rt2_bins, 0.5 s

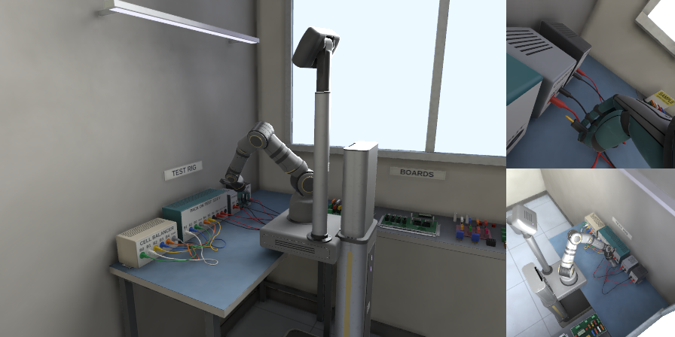R 442 -112 80, 15 1 -99, -19 -98 -4, 6, tips 12 28 104, 20 47 105, 3 46 105. Base. Camera -421 1212 625, 50 -84 -22, -86 -51 -2

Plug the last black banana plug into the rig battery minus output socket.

0 140 148 111 128 126 149 255 128 128 128 128 128 128 128 128 128 128 128 128
